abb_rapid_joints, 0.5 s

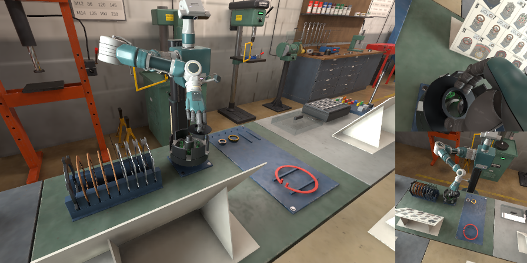R joints 121 55 -122 122 -117 74 -89, 520 -198 157, 0 0 -100, 94 -34 0, 44, tips 15 14 124, 24 74 125, 7 73 125, -10 43 56, -22 42 51. Torso joints 696. Base. Camera 1119 -559 524, -75 44 -49, 50 87 2
MoveAbsJ [120.6,55.4,-121.7,122.4,-117.3,73.7,-88.7], vmax, fine, tool0;
g_MoveTo 44.5;
Set_thumb [15.2,14.0,124.4];
Set_index [23.8,73.5,125.4];
Set_middle [6.7,73.5,125.1];
Set_ring [-9.9,43.1,55.6];
Set_little [-21.9,42.2,50.9];
Set_torso [695.7];
Set_base [0.0,0.0,0.0];

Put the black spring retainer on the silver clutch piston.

MoveAbsJ [119.9,63.2,-123.2,120.7,-119.9,70.6,-96.4], vmax, fine, tool0;
g_MoveTo 29.8;
Set_thumb [17.2,42.5,118.1];
Set_index [21.7,58.1,122.2];
Set_middle [6.2,59.0,120.7];
Set_ring [-10.2,42.5,55.9];
Set_little [-21.4,41.8,51.1];
Set_torso [696.6];
Set_base [0.0,-0.1,0.0];
